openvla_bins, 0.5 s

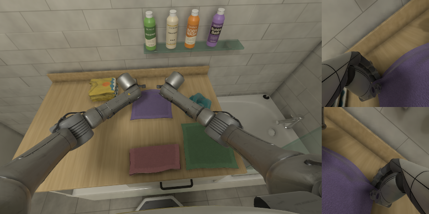R 49 -102 961, 0 59 81, -8 -81 58, 8, tips 18 44 131, 24 66 133, 6 69 134, -11 68 131. L -169 -94 956, 0 59 81, 9 81 -59, 11, tips 17 -41 131, 24 -67 134, 6 -69 134, -11 -68 131. Base. Head -5 52. Camera 1588, 0 -60 -80

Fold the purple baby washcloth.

127 131 126 129 127 128 4 128 130 128 128 125 128 128 126 128 128 125 128 129 131 127 128 126 128 6 128 126 128 128 130 128 128 130 128 128 130 128 128 128 128 128 128
